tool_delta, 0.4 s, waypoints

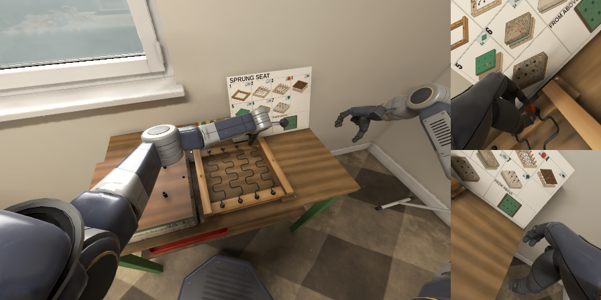R 466 440 462, 0 100 0, -25 0 97, 72, tips 15 3 125, 23 90 126, 6 91 126, -10 40 66, -21 39 60. L 115 553 529, -1 100 0, 6 0 -100, 5, tips 15 -33 124, 15 -61 125, 7 -45 62, -10 -42 56, -22 -42 51. Base. Head 11 50. Camera 611, 0 77 64, 100 0 0

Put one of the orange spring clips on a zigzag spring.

R500500500500500500501t500500500i500500500m500500500r500500499l500500500 L501500503500500500495t501489497i502510497m500500500r500501501l501500500
